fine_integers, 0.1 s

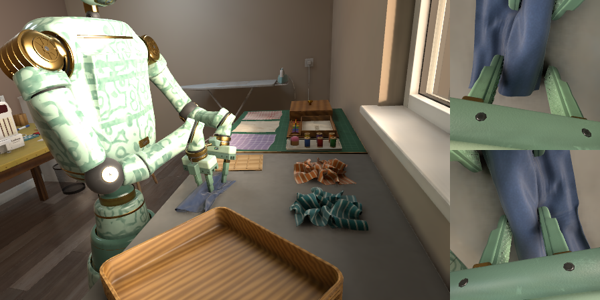R 327 45 16, 5 16 -99, 96 -28 0, 33. L 345 117 18, -10 -33 -94, -96 28 1, 50. Base. Camera 670 -792 454, -28 90 -33, 96 27 -8
32738,4494,1636,-24316,-18180,-2080,3258,34538,11700,1838,17039,-22748,2915,5001,0,0,0

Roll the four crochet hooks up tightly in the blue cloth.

32693,4521,1708,-24311,-18171,-2088,3107,34517,11713,1772,17046,-22747,2899,4701,5,-14,-2
